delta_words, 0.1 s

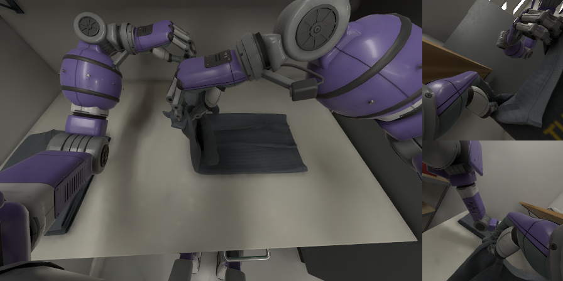R -48 216 198, -39 92 -2, -92 -39 -5, 2, tips 14 41 123, 20 59 126, 4 58 126, -13 51 121. L -63 216 413, 70 68 21, -71 69 14, 0, tips 17 -45 121, 21 -60 125, 4 -58 124, -12 -55 121. Base. Head 9 57. Camera 1275, 0 84 54, 100 0 0

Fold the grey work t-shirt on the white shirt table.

R right 13 down 1 tipright 2 close 2t505525488i500480492m501490495r500500500 L right 14 down 1 tipaway 1t502479489i499517493m500507497r500500500 B500500500
